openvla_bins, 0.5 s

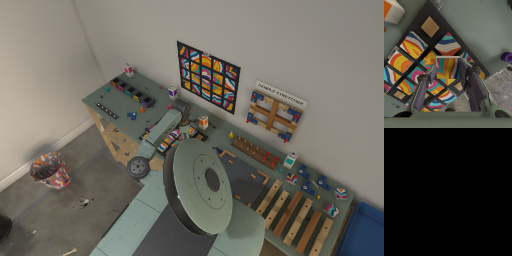R -39 56 1358, 4 64 77, 10 76 -64, 49. Base. Camera 1162, -4 -64 -77

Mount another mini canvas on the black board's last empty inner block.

68 106 150 131 175 183 88 128 128 128
